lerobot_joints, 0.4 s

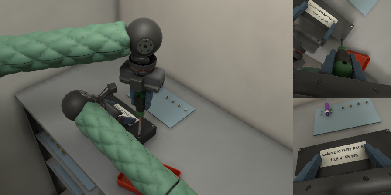R joints 36 19 -56 96 -10 -99 83, 828 -82 56, 61 -44 -65, -59 -81 0, 100. L joints 70 11 -78 90 70 -97 62, 744 -161 192, 0 1 -100, -24 -97 -1, 31. Torso joints 844. Base. Camera 208 -236 698, 74 8 -67, 14 -99 4
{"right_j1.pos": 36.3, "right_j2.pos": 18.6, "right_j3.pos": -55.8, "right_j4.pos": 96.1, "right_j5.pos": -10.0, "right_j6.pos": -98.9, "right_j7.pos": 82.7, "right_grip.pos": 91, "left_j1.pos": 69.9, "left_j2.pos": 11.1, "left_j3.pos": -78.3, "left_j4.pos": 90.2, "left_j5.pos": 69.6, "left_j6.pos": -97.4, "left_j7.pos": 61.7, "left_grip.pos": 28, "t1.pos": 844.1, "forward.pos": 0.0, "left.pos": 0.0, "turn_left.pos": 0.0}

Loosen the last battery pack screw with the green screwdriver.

{"right_j1.pos": 36.1, "right_j2.pos": 18.6, "right_j3.pos": -55.7, "right_j4.pos": 95.8, "right_j5.pos": -9.4, "right_j6.pos": -98.6, "right_j7.pos": 82.6, "right_grip.pos": 91, "left_j1.pos": 65.4, "left_j2.pos": 10.5, "left_j3.pos": -72.5, "left_j4.pos": 90.5, "left_j5.pos": 65.1, "left_j6.pos": -101.9, "left_j7.pos": 112.9, "left_grip.pos": 0, "t1.pos": 842.4, "forward.pos": 0.0, "left.pos": 0.0, "turn_left.pos": 0.0}
